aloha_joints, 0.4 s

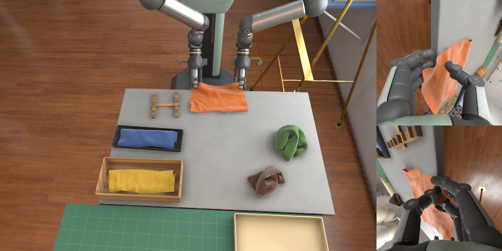R joints 111 1 -126 127 -72 -40 37, 488 -40 796, 67 3 -74, -74 0 -67, 0, tips 0 -4 144, 23 -6 143, 0 12 149, -23 -7 143. L joints 100 43 -119 138 -68 -54 0, 492 183 802, 67 -3 -74, 74 -1 67, 22, tips 0 20 144, 23 -19 146, 0 -20 146, -23 -20 146. Torso joints 606. Base. Camera 1421 11 1870, -54 -6 -84, -5 100 -4
[1.751, 0.748, -2.080, 2.412, -1.194, -0.936, -0.004, 0.18, 0.000, 0.020, 0.144, 0.023, -0.019, 0.146, 0.000, -0.020, 0.146, -0.023, -0.020, 0.146, 1.933, 0.012, -2.207, 2.225, -1.256, -0.695, 0.643, 0.00, 0.000, -0.004, 0.144, 0.023, -0.006, 0.143, 0.000, 0.012, 0.149, -0.023, -0.007, 0.143, 0.606, 0.000, 0.000, 0.000]

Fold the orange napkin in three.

[1.733, 0.734, -2.087, 2.395, -1.189, -0.959, -0.009, 0.20, 0.000, 0.022, 0.145, 0.023, -0.021, 0.146, 0.000, -0.021, 0.146, -0.023, -0.021, 0.146, 1.932, 0.012, -2.207, 2.225, -1.256, -0.695, 0.643, 0.00, 0.000, 0.011, 0.136, 0.023, -0.005, 0.143, 0.000, -0.005, 0.143, -0.023, -0.006, 0.143, 0.606, 0.000, 0.000, 0.000]
